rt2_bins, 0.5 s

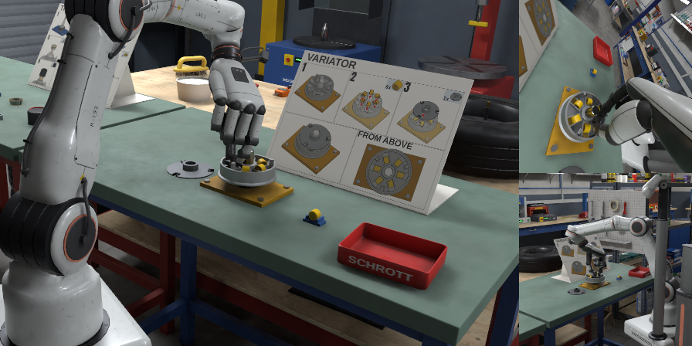R 495 168 946, -20 2 -98, -10 -100 0, 3, tips 30 46 177, 30 83 178, 8 57 91, -14 57 93, -30 55 85. Base. Camera -172 -873 1376, 54 76 -36, 83 -56 6

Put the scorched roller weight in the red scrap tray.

0 127 129 121 128 128 128 249 128 128 128 128 128 128 128 128 128 128 128 128 128 128 128 128 128 128
